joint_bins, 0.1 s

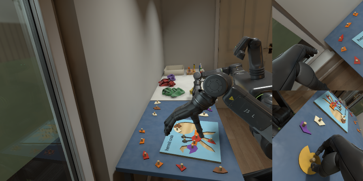R joints 92 101 -92 98 127 -81 -95, 307 -482 39, 0 -1 -100, 8 100 -1, 12, tips 15 28 124, 15 66 125, 7 44 74, -10 40 66, -21 39 59. L joints 103 87 -55 109 95 -90 13, 419 419 283, 0 0 -100, -98 19 0, 96, tips 15 12 123, 21 -106 124, 4 -106 125, -13 -107 122, -28 -104 102. Torso joints 174. Base. Camera 407 981 639, 29 -91 -30, -96 -27 -11

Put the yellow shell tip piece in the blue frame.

126 127 126 127 128 131 125 25 128 130 128 128 126 128 128 128 128 128 128 128 128 128 128 128 128 128 128 128 128 128 255 128 128 128 128 128 128 128 128 128 128 128 128 128 128 128 128 128 128 128
